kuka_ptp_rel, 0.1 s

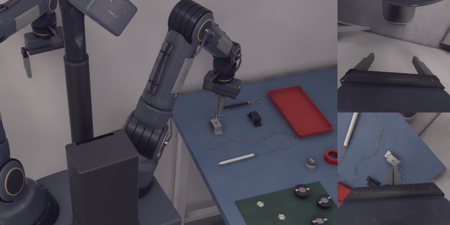R joints 42 5 -23 111 -9 47 -7, 196 -534 897, 0 0 -100, 80 60 0, 1. L joints -47 28 -2 84 -13 83 48, 375 -40 1080, 0 0 -100, 0 100 0, 110. Torso joints 472. Camera -965 281 2065, 67 -36 -65, -45 -89 4

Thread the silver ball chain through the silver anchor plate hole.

R: PTP_REL {A1 0.10, A2 0.40, A3 -0.03, A4 -0.04, A5 0.21, A6 -0.35, A7 -0.18}
R: GRIP(2.6)
